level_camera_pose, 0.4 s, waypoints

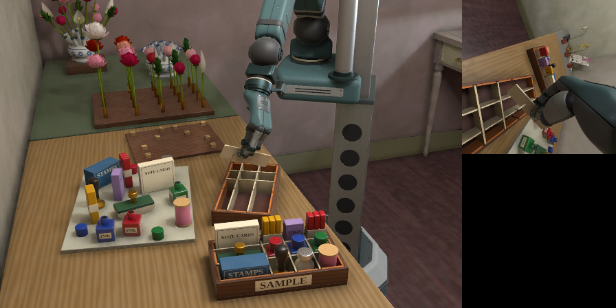R 18 509 1059, -47 88 -3, 26 10 -96, 0, tips 16 41 123, 21 52 124, 7 52 125. Base. Camera 637, -1 44 90, 100 2 0
R505627515453588497526510404000t500500500i500500500m500500500 B500500500

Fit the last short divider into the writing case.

R511632504455588488526500403000t505537478i498474485m498486492
